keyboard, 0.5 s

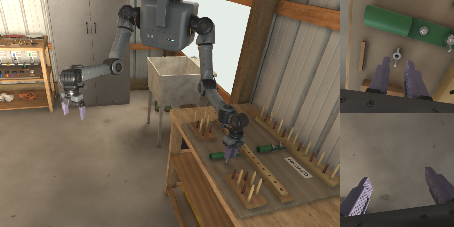R -447 700 1115, 0 100 0, 94 0 -34, 94. L 373 792 972, 0 100 0, 93 0 37, 28. Base. Camera 870, 4 50 86, 100 -9 0

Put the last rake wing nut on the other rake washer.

L> f10
